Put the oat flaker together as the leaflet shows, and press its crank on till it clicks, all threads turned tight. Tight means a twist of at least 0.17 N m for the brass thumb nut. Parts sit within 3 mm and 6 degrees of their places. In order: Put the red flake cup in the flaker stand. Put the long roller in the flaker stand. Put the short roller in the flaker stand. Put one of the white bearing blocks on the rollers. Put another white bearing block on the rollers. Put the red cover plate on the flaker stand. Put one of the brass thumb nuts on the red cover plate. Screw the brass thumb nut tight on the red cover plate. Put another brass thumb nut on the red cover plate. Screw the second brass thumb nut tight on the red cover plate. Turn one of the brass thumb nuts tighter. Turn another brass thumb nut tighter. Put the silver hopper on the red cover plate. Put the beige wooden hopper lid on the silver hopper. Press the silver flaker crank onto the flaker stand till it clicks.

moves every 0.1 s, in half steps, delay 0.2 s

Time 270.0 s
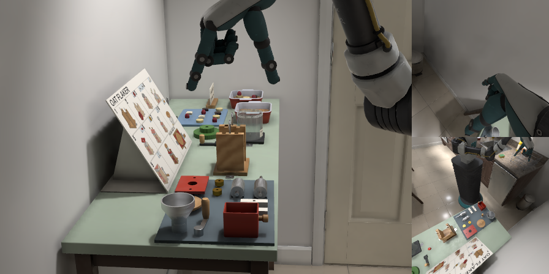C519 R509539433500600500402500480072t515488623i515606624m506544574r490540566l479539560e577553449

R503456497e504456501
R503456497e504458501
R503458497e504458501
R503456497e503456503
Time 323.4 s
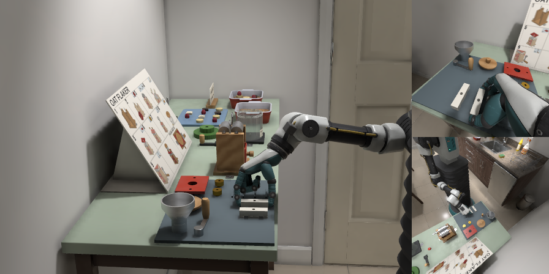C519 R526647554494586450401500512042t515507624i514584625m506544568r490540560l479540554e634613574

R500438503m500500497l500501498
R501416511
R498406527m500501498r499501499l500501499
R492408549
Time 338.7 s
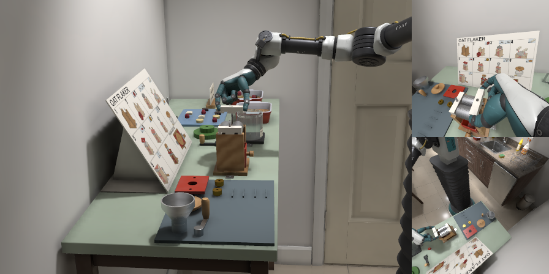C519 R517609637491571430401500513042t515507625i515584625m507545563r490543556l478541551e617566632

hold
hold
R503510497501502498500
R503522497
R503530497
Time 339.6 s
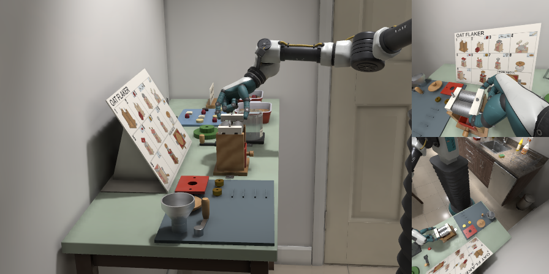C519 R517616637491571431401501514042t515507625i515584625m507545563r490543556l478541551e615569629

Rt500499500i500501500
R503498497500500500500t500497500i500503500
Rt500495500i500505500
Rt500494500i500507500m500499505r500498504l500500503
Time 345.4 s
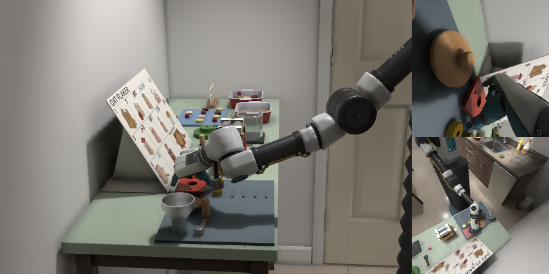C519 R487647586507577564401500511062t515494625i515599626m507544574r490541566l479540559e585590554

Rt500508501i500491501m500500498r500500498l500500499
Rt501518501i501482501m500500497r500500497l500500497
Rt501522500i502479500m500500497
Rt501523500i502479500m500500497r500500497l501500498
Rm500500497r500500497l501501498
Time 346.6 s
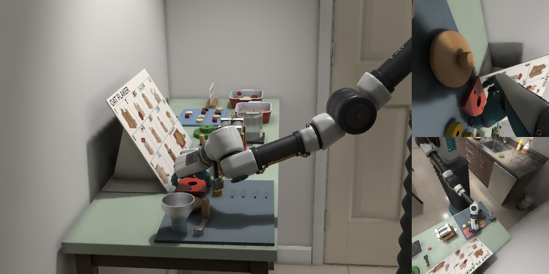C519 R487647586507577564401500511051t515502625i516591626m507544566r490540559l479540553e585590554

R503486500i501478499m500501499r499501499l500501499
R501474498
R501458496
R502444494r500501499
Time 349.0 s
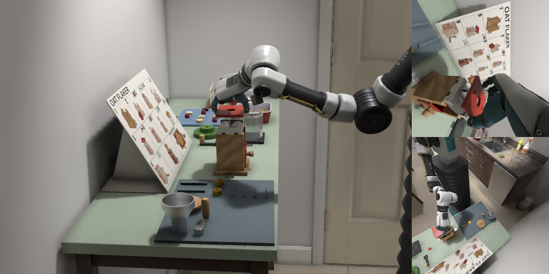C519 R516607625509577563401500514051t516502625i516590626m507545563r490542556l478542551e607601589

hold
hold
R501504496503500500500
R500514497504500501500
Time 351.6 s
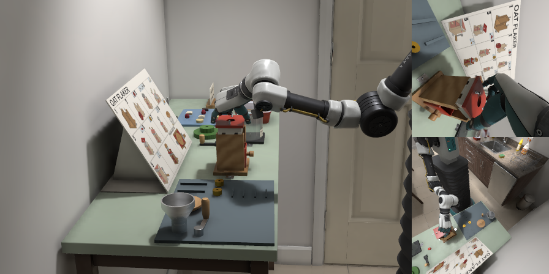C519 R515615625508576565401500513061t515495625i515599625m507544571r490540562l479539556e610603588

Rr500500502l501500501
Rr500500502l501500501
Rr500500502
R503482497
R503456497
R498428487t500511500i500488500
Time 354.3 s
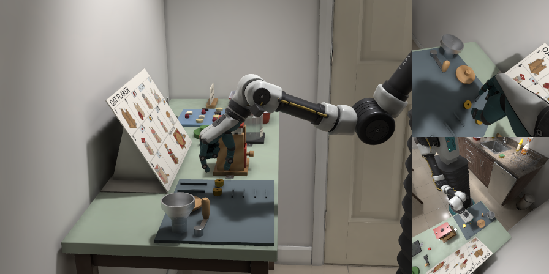C519 R504631574500600500402500480022t515521624i515572625m506544574r490540566l478539560e603603574

R503562497
R503562497
R504552498
R503538500
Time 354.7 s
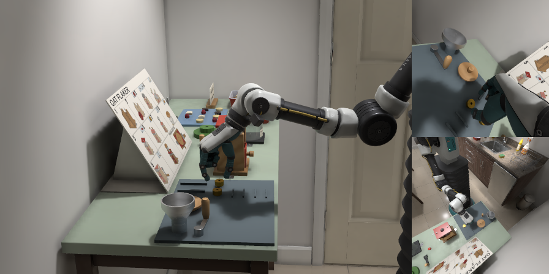C519 R504640574500600501402500480022t515521624i515572625m506544574r490540566l478539560e605605573

R501520498
hold
hold
Rt500505500i500495500
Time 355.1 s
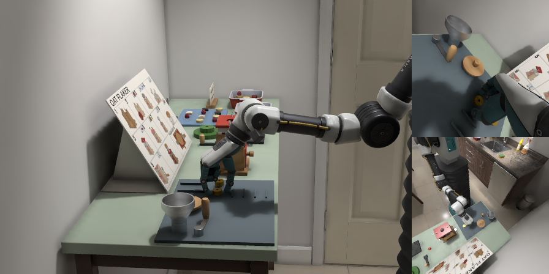C519 R504648574500600501402500480022t515521624i515572625m506544574r490540566l478539560e606605572

hold
Ri500495500
Rt500504500i500495500
Ri500495500
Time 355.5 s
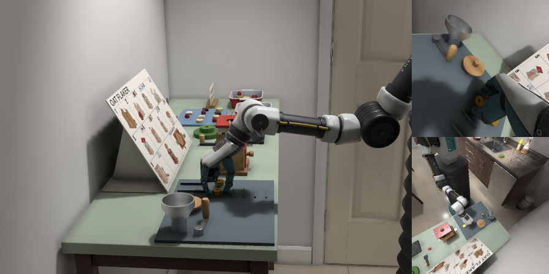C519 R504648574500600501402500480016t515525624i515569625m506544574r490540566l478539560e606605572

Rt499504500i500495500
Rt499504500
Rt501505499i501494498m500500499r500500499l500500499
Rt502511497i502488496m500500497r500500497l501500497
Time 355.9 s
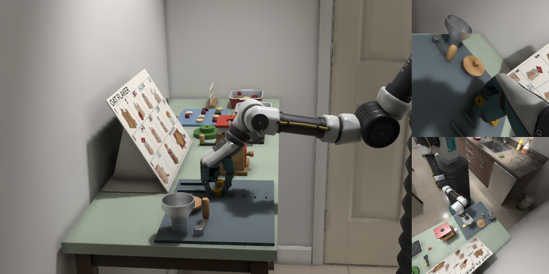C519 R504648574500600501402500480011t515528624i515564626m506544574r490540566l478539560e606605572

Rt502516495i503483494
Rm500500497r500500497l501501497
Rt501517495i502483495m500500497r500500497l501500497
Ri502483494m500500497r500500497l500500498
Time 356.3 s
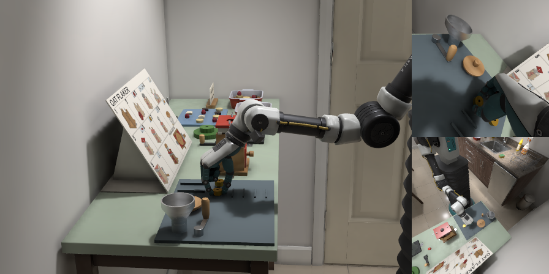C519 R504648574500600501402500480009t516529624i516562625m506544572r490540564l479539557e606605572

Rm500500497r500500497l500500498
hold
Rm500500497r500501497l500501498
R503484500
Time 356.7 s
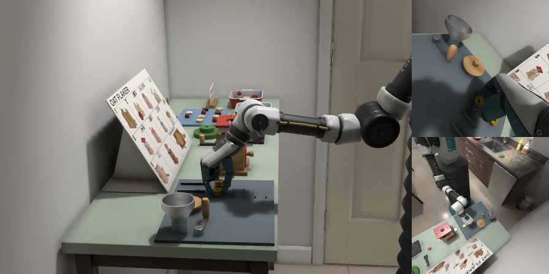C519 R504648574500600501402500480009t516529624i515562625m507544568r490540560l479540554e606605572

R503462500m500500497l500501498
R502432501m500500497r500501498
R503406503500498500500
R505392515500494500500
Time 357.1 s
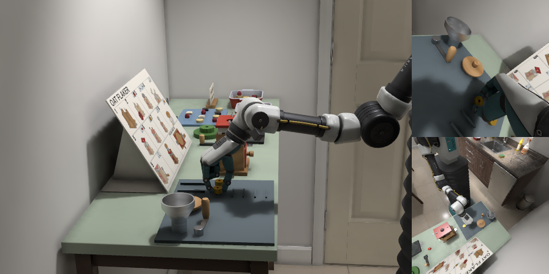C519 R504644575500600501402500480009t516529624i515562625m507544565r490541557l478541552e605605573

R511394536500486500500m500501499r499502499l500501499
R514398560500480500500
R519408575498476499500
R520416584498472499500
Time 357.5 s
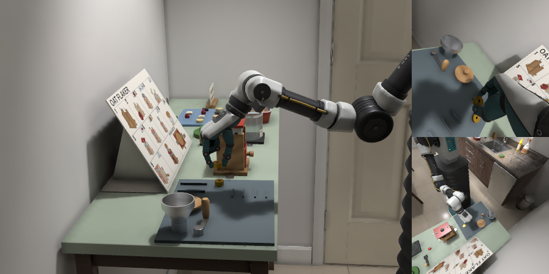C519 R505624579500600501403500474009t516529624i515562625m507545563r490542556l478542551e603600584

R523424589500470500500
R522430594500468500500
R525440599500466500500
R525454605498464499500
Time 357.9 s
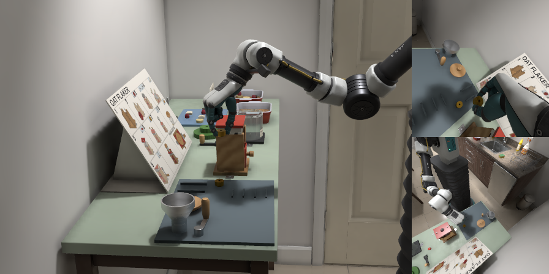C519 R508609596500600501410500456009t516529624i515562625m507545563r490543556l478542551e603588607

R527468609498464499500
R527484609497464500500
R526502607499464502500
R522518591500468500500
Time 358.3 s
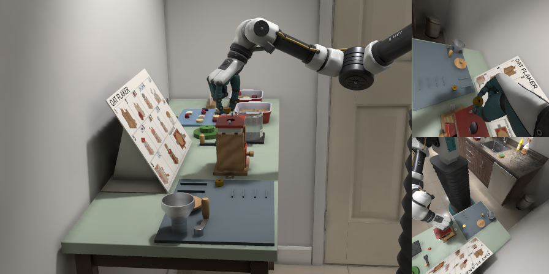C519 R513601618500600500423500436009t516529624i515562625m507545563r490543556l478542551e605573622

R516526567500476500500
R512520537500484500500
R507510517
hold
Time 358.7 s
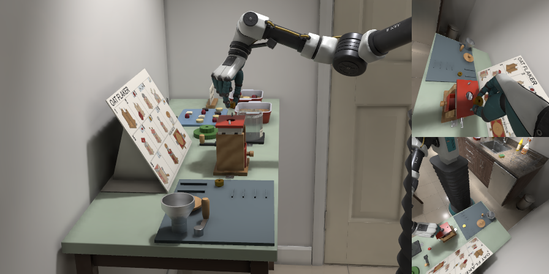C519 R517604633500600499436499423009t516529624i515562625m507545563r490543556l478542551e602569622

R503496497503500500500
hold
hold
hold
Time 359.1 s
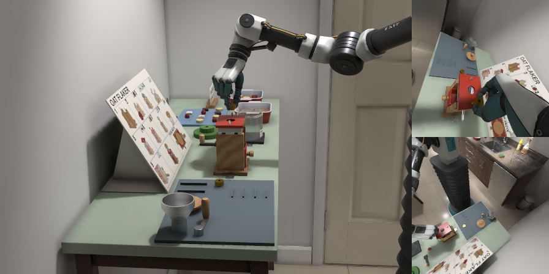C519 R517606636500600500439500421009t516529624i515562625m507545563r490543556l478542551e600568621

hold
R504496495
hold
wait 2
R504504495
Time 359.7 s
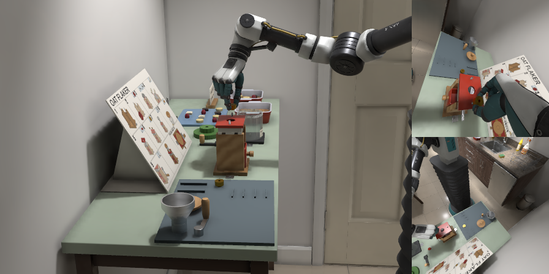C519 R517606636500600500439500421009t516529624i515562625m507545563r490543556l478542551e600568622

R504514495
R504518495
R503514497
R503506497
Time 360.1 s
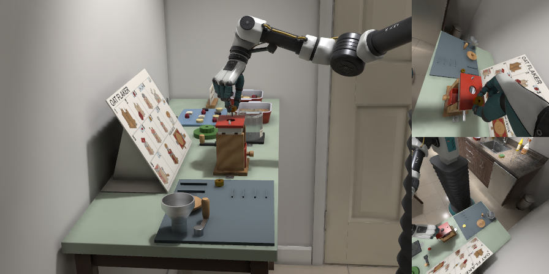C519 R517608635500600500439500421009t516529624i515562625m507545563r490543556l478542551e601569621

R503502497
hold
hold
hold
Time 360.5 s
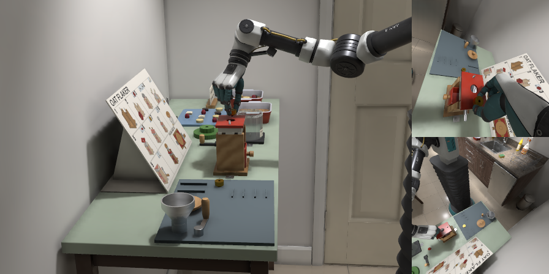C519 R517610636500600500439500421009t515529624i515562625m507545563r490543556l478542551e600569621

hold
R504496498
R503498500500506500500
R503498503500534500500
R504498501500566500500
R506498500500584500500
R506498500502586501500
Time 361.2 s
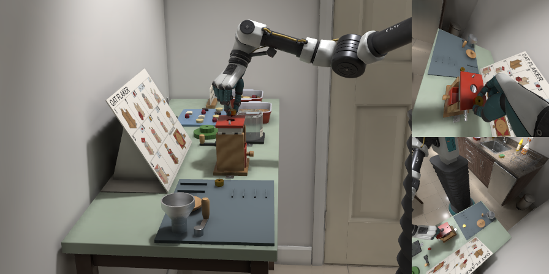C519 R517611636500600500433500426009t515530624i515562625m507545563r490543556l478542551e603570622

R504496498500584503500
R503496497500586503500
R501498498500586500500
R501498498500590500500
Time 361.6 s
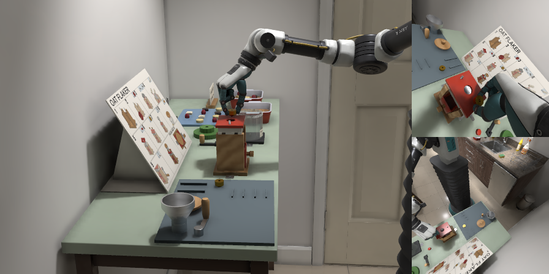C519 R517611636500600500402500480008t515531624i515563625m507545563r490543556l478542551e621571630

R504498498500598500500
R503498500503608500500
R503496500501614498500
R503496497501612498500
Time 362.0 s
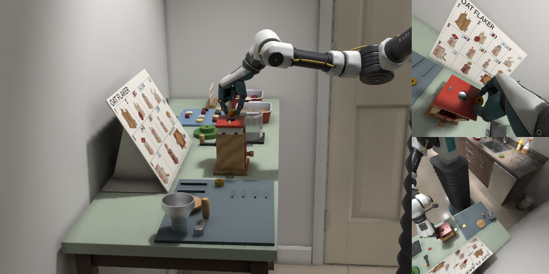C519 R517611636499600499409500542008t515531624i515563625m507545562r490543556l478542551e617584620

R503498497501612498500
R504496498501612498500
R504496498501612498500
R504496498501610498500
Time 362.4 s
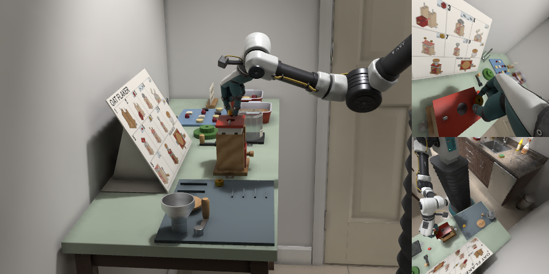C519 R517611636500600499464500593009t516531624i515563625m507545562r490543556l478542551e599591598

R503496497501606498500
R503496497501598498500t501513496i502486496
R505496497501564498500t501505499i501495499
R505496497501524498500t500499500i500501500
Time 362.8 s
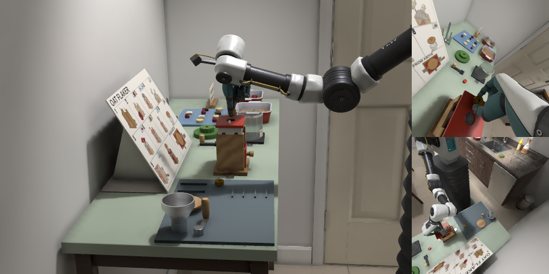C519 R517611636500600500536500593009t516531624i515563625m507545562r490543556l478542551e581580587

R504498498500474500500t500497500i500503500
R504498498499434502500t500496500i500503500
R503496500499408502500
R503494500502396501500
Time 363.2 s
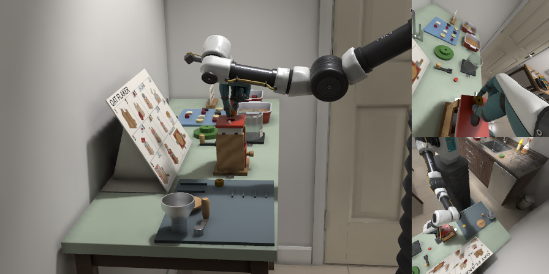C519 R517611636501600500548500588012t516529624i515566626m507545562r490543556l478542551e580578586

R503496500502390501500i500501500m500499505r500499502l500499501
R501496498500388500500t499499500m500498507r500498506l501498505
R501496498500388500500m500498508r500499505l500498504
R501496498499390502500m499500505r500499503l500500504
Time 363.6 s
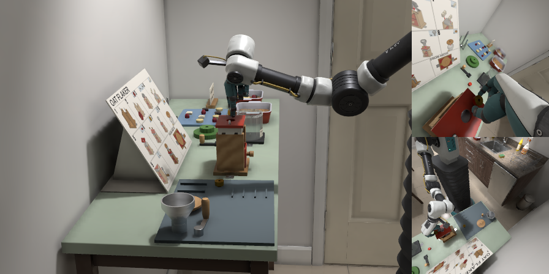C519 R517611636500600500483500599015t516526624i515567626m507545564r490543556l478542551e596590595

R503496497499388502500m499501504r500498504l501499504
R503494497499388502500m500500502l501499504
R501494496497394500500m500500502
R500494497497404500500r500500502
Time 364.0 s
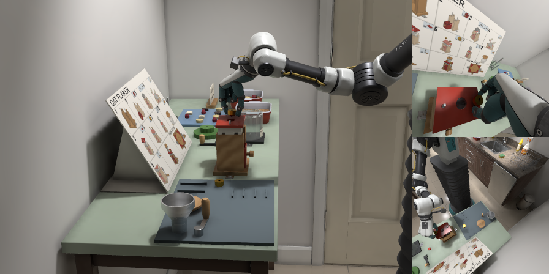C519 R517611636501600501414500552016t515525624i515568626m506543572r490540563l478539557e618583621

R498494499497412500500r500501501
R500496500499416502500r500501501
R500494503499418502500
R500496503499418502500t500505500i500494500
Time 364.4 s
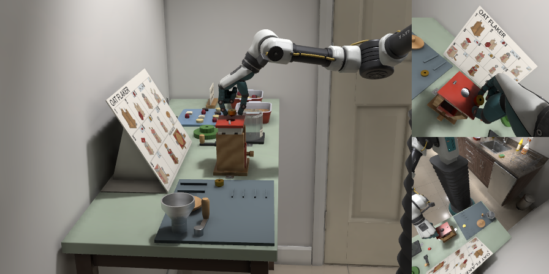C519 R518611635501600501401501489016t515525624i515569626m506543574r490540565l479539559e620571630

R500496500497416500500
R500496497500414500500t500505500i500498499
R502496494500434500500t500504500i500499499
Rt500503499i501492498
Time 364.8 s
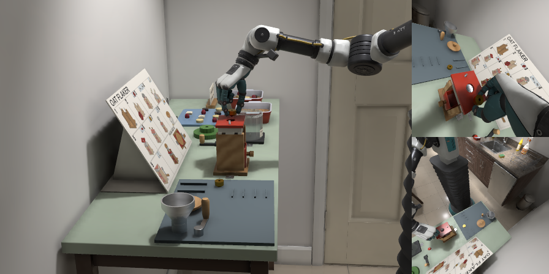C519 R517611636500600500417500444011t515529624i515567626m506543574r490540566l479539559e611571626

R504496498500516500500t501509497i502486497m500500498r500500498l500500498
R504496498500558500500t501516495i502482495m500500497r500500497l501500497
R506496500502584501500i502484495m500500497r500500497
R506496500502590501500m500500497r500500497l501501497
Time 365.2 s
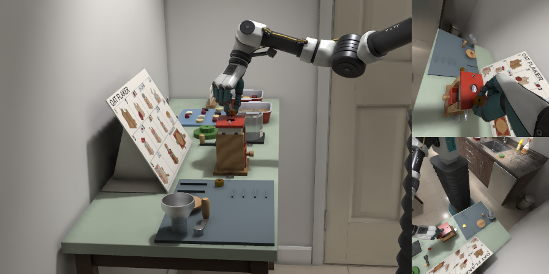C519 R517611636500600500434500425009t515529624i516563625m506543573r490540565l478539559e603570622

R504496498500588500500t502516495i503482494m500500497r500500497
R503496497500586500500m500500497l500501498
R503496497502586501500m500500497r500501497l500500498
R503496497502590501500
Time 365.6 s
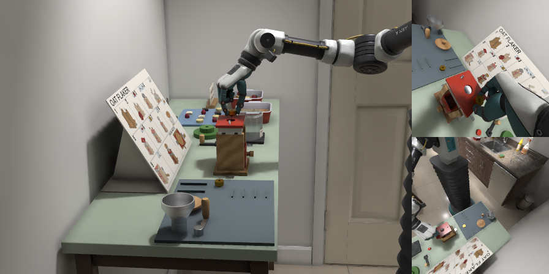C519 R517611636500600500404500473008t515531624i515564625m506543569r490540561l479540555e618571630

R503496497502600501500m500500497r500501497l500501498
R501496498500608500500
R501496498500612500500
R503496497501614498500m500501498r500501499l500501499
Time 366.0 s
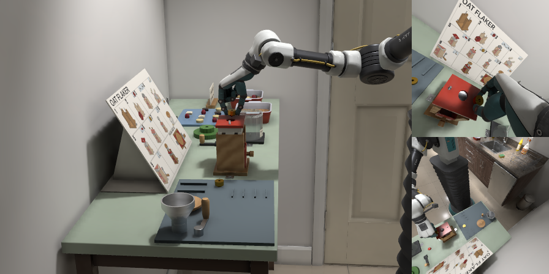C519 R517611636500600500405500532008t515531624i515564625m506543566r490541558l479540553e620579624

R503496497501614498500
R503494497503614497500
R503494497503614497500r499501499
R503494497501612498500
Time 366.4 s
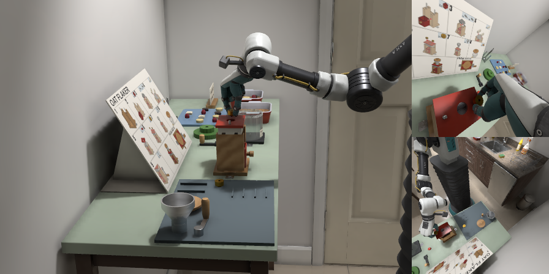C519 R517611636499600499453501588009t516530624i515563625m506544563r490542556l478542551e604591604

R503494497503608500500
R503494497503598500500
R504494495501568498500t502515496i503484495m500501500r500501500
R505494497501532498500t502515495
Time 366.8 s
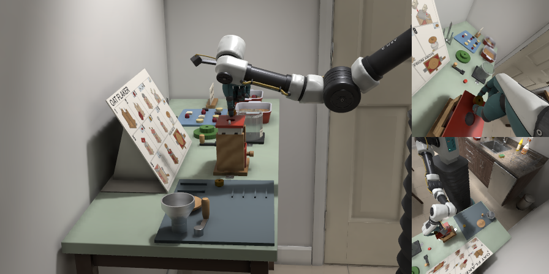C519 R517611636500600499526501596009t515530624i515563625m506544563r489543556l478542551e586584589

R505494497500508500500t502516495i503482494
Rt501512497i501487496
R503494497t501506499i500492498
Rt501508498i501490497
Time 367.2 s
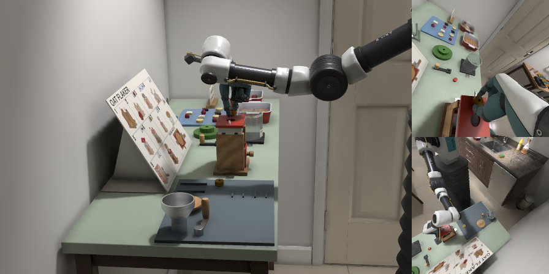C519 R517611636501600500554499584009t515530624i516563626m506545563r490543556l478542551e578577586

Rt501511497i502488497
Rt501507498i501493498
R503496497t500501500i500499500
R503496500500486500500t500498500i500502500
R503496500500454500500t500496500i500503500
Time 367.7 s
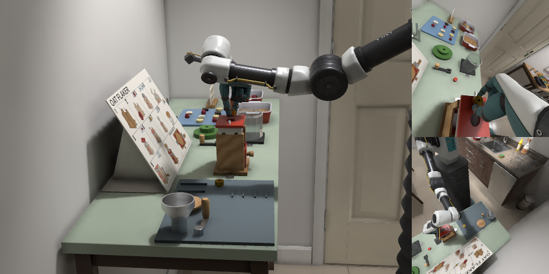C519 R517611636500600500554500584011t516529624i516564626m506545563r490543556l478542551e578576586

R503496500500424500500t500495500i500503500
R504496498500402500500t500497500
R504496501500394500500m500499504r500498503l501498502
R504496498500388500500i499501499m500498507r500499503l500499503
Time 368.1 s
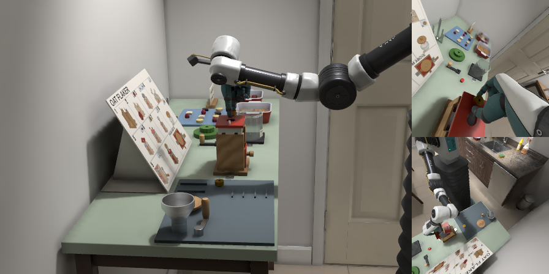C519 R517611636500600500514500599017t516525624i516568626m506545563r490543556l478542551e588586590

R501496498499388502500t499500500m500498507r500498506l501498506
R501496498499388502500m500498504r500500504l500499504
R501496498499390502500m500499503r500500502
R503494497499388502500t500501500i500499500m500500502r500500502l500500502
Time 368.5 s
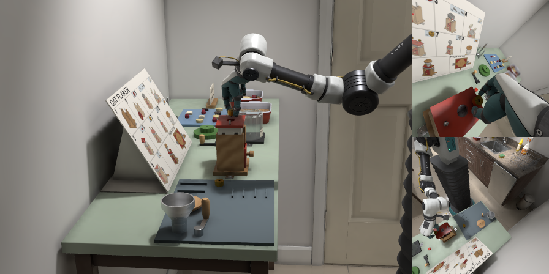C519 R517611636501600500450500586016t515525624i515569625m506543570r490541561l478540556e603591602

R501494496499390502500m500500502r500500502l501499502
R501494498499398502500m500501502r500500502l501500502
R501494498497406500500r500500502
R500496500497414500500
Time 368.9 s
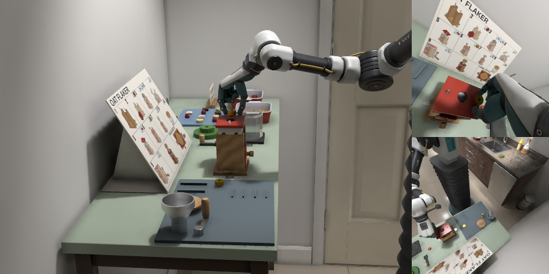C519 R518611636500600501404500529015t515525624i515569625m507542572r490541564l478539558e619581623

R499496502497416500500m500501501r500499501
R499496502499418502500t500501500r500499501
R500494500499416502500t500505500i500496500
R501496498500414500500
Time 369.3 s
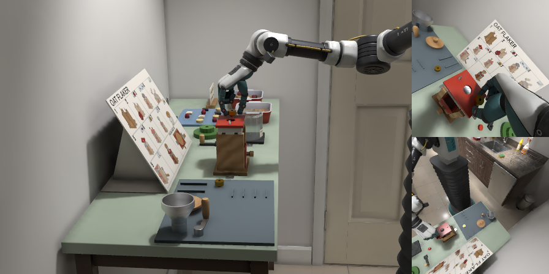C519 R518611636501600500405501470016t515525624i515569625m507543574r490541566l479539559e619571630

R500496497500418500500t500505500i500496500
R501496493500446500500t500504500i500501500
R502496494500486500500t500503499i501496499
R506496500502536501500t501510497i502490497m500500498r500500498l500500499
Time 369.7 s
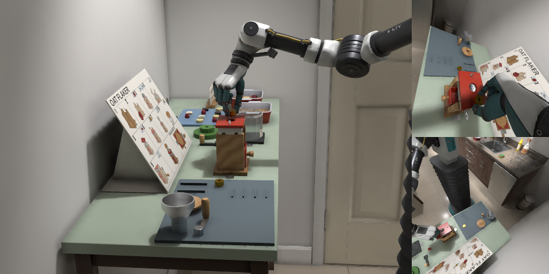C519 R517611636500600500434500425011t515529625i515567626m507544574r490540566l479539559e604570623

R506496500502570501500t501516495i502484496m500500497r500500497l500500497
R506496500500586500500t502517494i502484495m500500497r500500497l501500497
R503496497500590500500t502516495i502483495m500500497r500500497
R503496497500588500500m500500497r500500497l501501498
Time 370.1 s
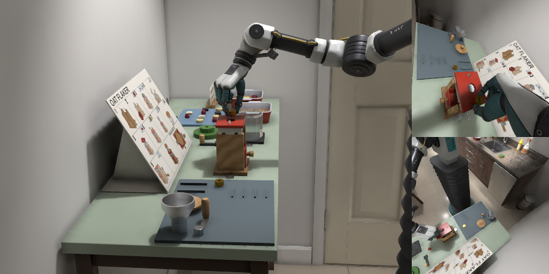C519 R517611636500600500413500451008t514531624i515565625m507544571r490540563l479539557e613571628

R501494496502586501500m500500497r500500497l500500498
R500494497502586501500m500500497r500500497l500500498
R500496497502594501500m500500497r500501497l500500498
R501496498502602501500
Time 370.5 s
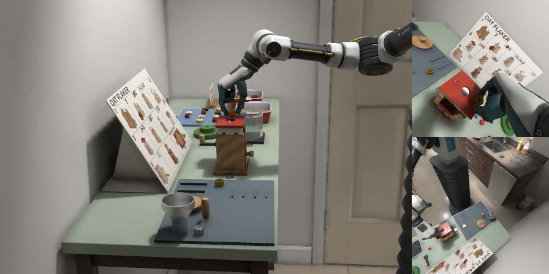C519 R517611636500600500400500507008t515531624i515565625m507544568r490540560l479540554e621574629

R501496498502610501500m500500497r500501498l500501498
R501494498501612498500
R501496498501612498500
R501496498501614498500m500501499r500501499l500501499
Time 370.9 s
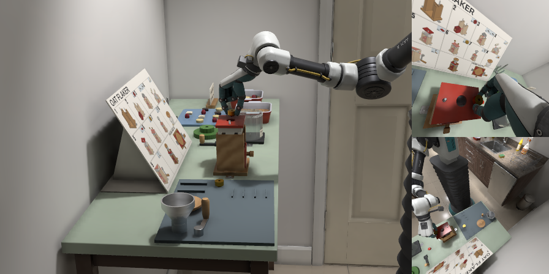C519 R517611636499600500423500564008t516531624i515565625m507544565r490541557l478540552e616585618

R501496498501612498500
R501494498501612498500
R501494498501608498500r499501499
R501494498501604498500
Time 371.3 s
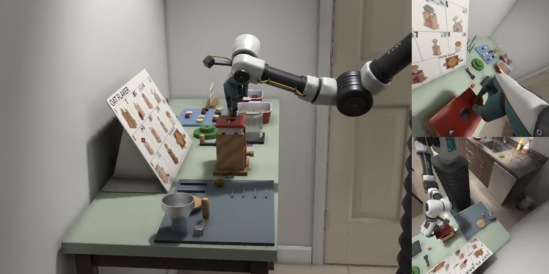C519 R517611636500600499489501599009t515530624i515564625m507545563r490542556l478542551e597591597

R504494498501588498500t501511497i502490497r500501500
R504494498501552498500t501503499i501498499r501500500
R504494498502508501500t501498500i500501500
R503496500502460501500t501497500i500503500r500499500
